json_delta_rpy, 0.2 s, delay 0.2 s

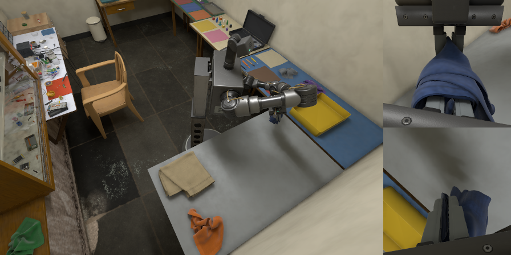R 473 -111 956, 41 -6 -91, -90 10 -42, 7. L 475 -80 965, -11 -99 -1, -78 9 -62, 7. Base. Camera -115 -977 2038, -3 56 -83, 100 7 1

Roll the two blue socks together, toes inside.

{"right": {"position": {"x": -0.2, "y": -0.1, "z": -0.8}, "grip": 0.05}, "left": {"position": {"x": 1.0, "y": 3.0, "z": 0.2}, "grip": 0.08}}
